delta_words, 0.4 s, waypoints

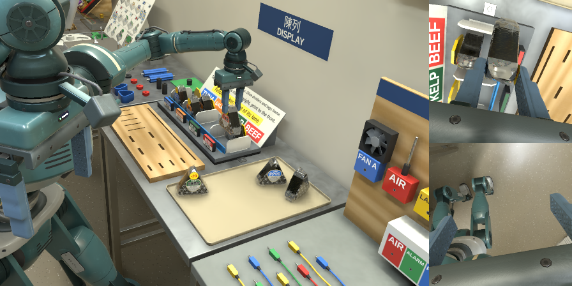R -167 312 399, 0 100 0, -27 0 -96, 110. L 88 551 1170, 0 100 -1, -87 0 -50, 35. Base. Camera 725, 3 50 86, 100 -7 0

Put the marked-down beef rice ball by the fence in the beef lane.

R right 0 L left 19 down 10 away 35 cw 1 close 3 B500500500
